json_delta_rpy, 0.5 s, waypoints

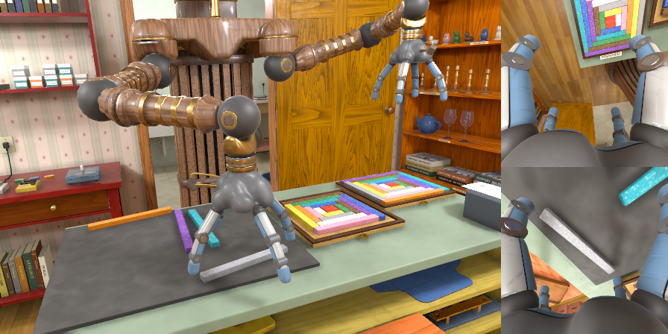R 816 -158 44, 0 0 -100, -21 98 0, 195, tips 0 -117 175, 140 0 161, 0 117 175, -140 0 161. L 465 553 297, 0 0 -100, 57 -82 0, 195, tips 0 110 179, 110 0 179, 0 -110 179, -110 0 179. Camera 1461 -349 418, -91 30 -27, 32 95 -4

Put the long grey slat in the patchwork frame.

{"right": {"position": {"x": -0.3, "y": 0.2, "z": -16.0}, "rotation": {"roll": 0.4, "pitch": 0.0, "yaw": -0.1}, "thumb": {"thumb_x": 0.0, "thumb_y": -0.2, "thumb_z": -0.1}, "index": {"index_x": 0.3, "index_y": 0.0, "index_z": -0.2}, "middle": {"middle_x": 0.0, "middle_y": 0.4, "middle_z": 0.4}, "ring": {"ring_x": -0.1, "ring_y": 0.0, "ring_z": -0.1}}, "left": {"position": {"x": 0.5, "y": -0.1, "z": -0.1}, "rotation": {"roll": 0.0, "pitch": 0.0, "yaw": 0.1}}}
